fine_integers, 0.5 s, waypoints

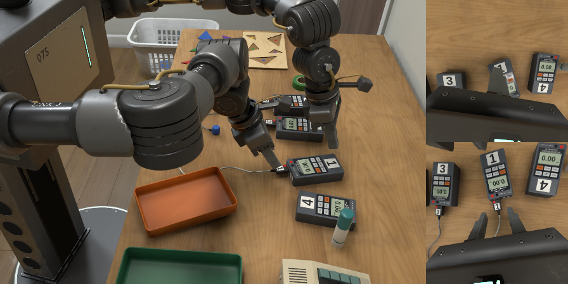R 570 47 66, 44 20 -88, 42 -91 0, 44. L 699 108 81, 34 -3 -94, -9 -100 0, 0. Camera 620 -625 686, -20 72 -66, 96 27 0
56988,4714,6585,-28751,-6327,-7408,4365,69939,10756,8142,30758,-1436,5470,0

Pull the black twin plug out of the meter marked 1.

59137,5694,1983,-28738,-6328,-7408,4365,70750,10659,3847,30758,-1435,5467,0
